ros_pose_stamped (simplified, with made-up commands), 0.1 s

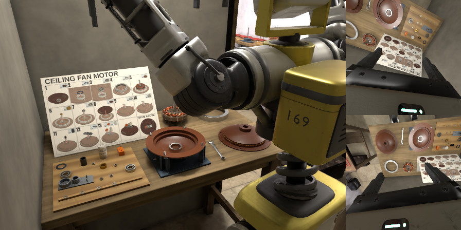R 396 -79 515, 0 0 -100, 0 100 0, 110. L 476 224 472, 0 0 -100, 0 100 0, 110. Base. Camera -306 509 542, 77 -48 -42, -53 -85 -1
right_pose: {position: {x: 0.3962, y: -0.0794, z: 0.5150}, orientation: {x: 0.000, y: -1.000, z: 0.000, w: 0.000}}
right_gripper: {position: 0.1100}
left_pose: {position: {x: 0.4763, y: 0.2241, z: 0.4721}, orientation: {x: 0.000, y: 1.000, z: -0.001, w: 0.000}}
left_gripper: {position: 0.1100}
base: {forward: 0.0000, left: 0.0000, turn_left: 0.000}

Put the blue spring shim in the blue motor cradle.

right_pose: {position: {x: 0.3956, y: -0.0794, z: 0.5151}, orientation: {x: 0.000, y: -1.000, z: 0.000, w: 0.000}}
left_pose: {position: {x: 0.4759, y: 0.2239, z: 0.4722}, orientation: {x: 0.000, y: 1.000, z: 0.000, w: 0.000}}
base: {forward: 0.0116, left: 0.0007, turn_left: 0.070}
